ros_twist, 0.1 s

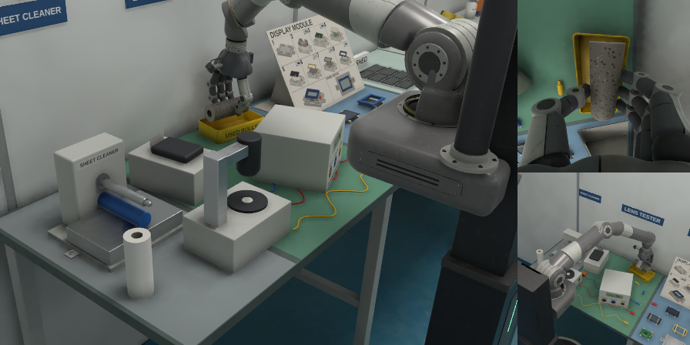R 777 -251 91, 10 -3 -99, 98 -19 11, 43, tips 0 -33 175, 30 34 178, 0 33 178, -30 33 178. Base. Camera -319 1040 769, 53 -70 -47, -78 -62 3

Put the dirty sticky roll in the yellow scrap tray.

twist: {linear: {x: -0.016, y: -0.032, z: -0.079}, angular: {x: 0.01, y: -0.04, z: -0.03}}
gripper: {position: 0.028}
thumb: {thumb_x: 0.000, thumb_y: 0.000, thumb_z: 0.000}
index: {index_x: 0.000, index_y: 0.000, index_z: 0.000}
middle: {middle_x: 0.000, middle_y: 0.000, middle_z: 0.000}
ring: {ring_x: 0.000, ring_y: 0.000, ring_z: 0.000}
cmd_vel: {linear: {x: 0.000, y: 0.000}, angular: {z: 0.00}}
